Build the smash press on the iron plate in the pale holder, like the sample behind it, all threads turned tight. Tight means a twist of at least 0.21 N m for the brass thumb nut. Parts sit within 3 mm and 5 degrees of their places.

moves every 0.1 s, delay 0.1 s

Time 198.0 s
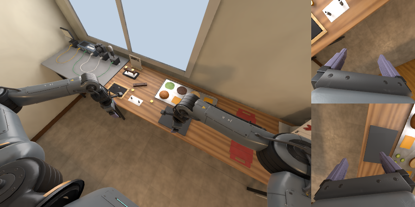C562 R532667301495600506515495599094e585573249 L431669327505600502531500405094e369575291

hold
B503500500
B509500500
B519500500
B529499500
B537499501
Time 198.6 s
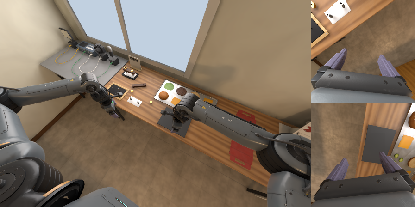C561 R530667306495600506514495599094e582572254 L429668330505600502532500405094e366574292

B545499501
B552500501
B557499500
B562499500
B565499501
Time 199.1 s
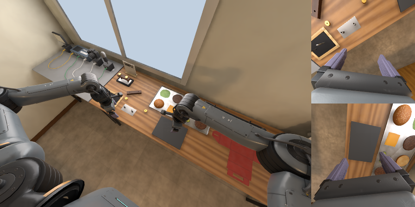C561 R532664308495600506514495599094e583569254 L431665332505600502532500405094e367571292

B567499501
B568499501
B567499501
B565499501
B562499501
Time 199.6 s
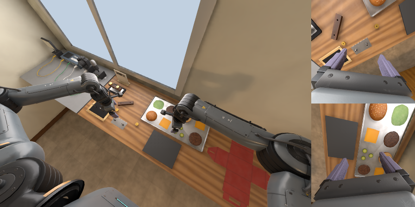C561 R532667315495600506513495599094e586573264 L431669339505600502532500405094e370575302

B557499501
B551499500
B545499500
B537500501
B529500501
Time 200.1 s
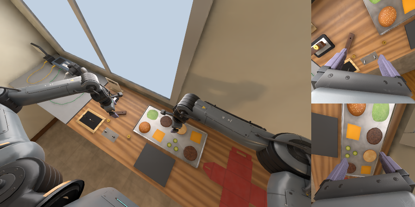C561 R532666307495600506515495599094e584571255 L431667332505600502531500405094e368573296

B520500500
B510500500
hold
hold
hold
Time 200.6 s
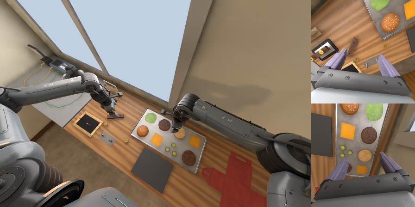C561 R530669303495600506515495599094e582574252 L429670329505600502531500405094e367576293

hold
hold
L499503497500497499460
L498506494501493498460
L495510489501488497460
L494515486502482496500
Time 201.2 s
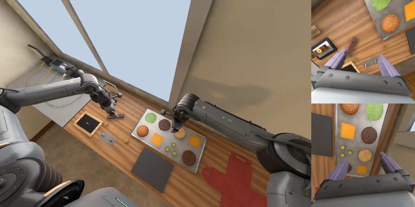C561 R530669303495600506515495599094e583574252 L429672328506600503536500407094e366576291

L493518482503478495463
L492520480504476494500
L491521480505475495500
L491521480505475495500
L491521480505475495500
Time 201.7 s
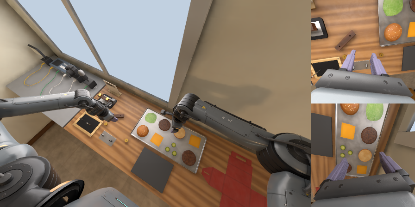C561 R530669303495600506515495599094e583574252 L424683317512598514574501432046e358573281

L490521480506475496500
L490520481506475497500
L490520481506475497500
L490520481507475498500
L489521480507475499500
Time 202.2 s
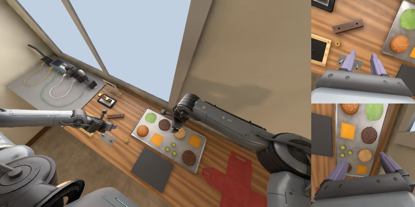C561 R530669303495600506515495599094e583574252 L418694306508595530597500475046e357574279

L489521480507475499500
L488520480507475500500
L488520480507475501500
L488520480507475501500
L489518481506477501500e516530511
